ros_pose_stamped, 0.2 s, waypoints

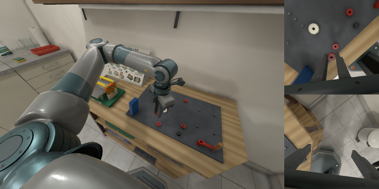R 405 -445 185, 0 0 -100, -69 -72 0, 128. L 425 111 110, 1 -1 -100, -60 -80 0, 23. Base. Head 29 44. Camera 126 38 544, 63 35 -70, 49 -87 0
right_pose: {position: {x: 0.4051, y: -0.4451, z: 0.1845}, orientation: {x: -0.928, y: 0.373, z: 0.001, w: 0.001}}
right_gripper: {position: 0.1280}
left_pose: {position: {x: 0.4253, y: 0.1108, z: 0.1103}, orientation: {x: 0.948, y: -0.319, z: 0.003, w: 0.002}}
left_gripper: {position: 0.0234}
base: {forward: 0.0000, left: 0.0000, turn_left: 0.000}
head: {pan: 0.507, tilt: 0.769}

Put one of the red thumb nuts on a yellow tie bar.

right_pose: {position: {x: 0.4051, y: -0.4452, z: 0.1844}, orientation: {x: -0.928, y: 0.372, z: 0.003, w: 0.001}}
left_pose: {position: {x: 0.4272, y: 0.1825, z: 0.1437}, orientation: {x: 0.991, y: -0.132, z: 0.000, w: -0.002}}
left_gripper: {position: 0.0132}
base: {forward: 0.0003, left: -0.0004, turn_left: 0.000}
head: {pan: 0.505, tilt: 0.769}
